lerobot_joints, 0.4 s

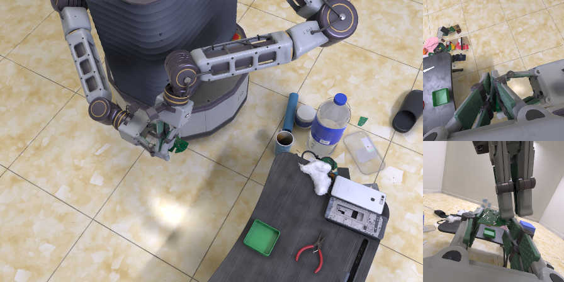R joints 31 -1 -63 58 136 -40 66, 479 301 499, 0 100 1, 100 0 1, 51. L joints 4 63 -22 126 41 -72 44, 502 308 545, 45 -4 -89, -1 -100 4, 3. Torso joints 48. Camera 903 705 1500, -43 -26 -86, -50 86 -2
{"right_j1.pos": 30.6, "right_j2.pos": -1.1, "right_j3.pos": -62.8, "right_j4.pos": 57.9, "right_j5.pos": 135.8, "right_j6.pos": -40.2, "right_j7.pos": 65.7, "right_grip.pos": 45, "left_j1.pos": 3.6, "left_j2.pos": 62.6, "left_j3.pos": -22.1, "left_j4.pos": 126.5, "left_j5.pos": 41.2, "left_j6.pos": -71.6, "left_j7.pos": 44.4, "left_grip.pos": 3, "t1.pos": 47.7}

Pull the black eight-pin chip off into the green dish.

{"right_j1.pos": 29.8, "right_j2.pos": -0.3, "right_j3.pos": -62.2, "right_j4.pos": 58.0, "right_j5.pos": 136.1, "right_j6.pos": -40.6, "right_j7.pos": 65.1, "right_grip.pos": 36, "left_j1.pos": 3.4, "left_j2.pos": 64.1, "left_j3.pos": -21.2, "left_j4.pos": 126.5, "left_j5.pos": 41.8, "left_j6.pos": -71.9, "left_j7.pos": 43.7, "left_grip.pos": 0, "t1.pos": 47.7}
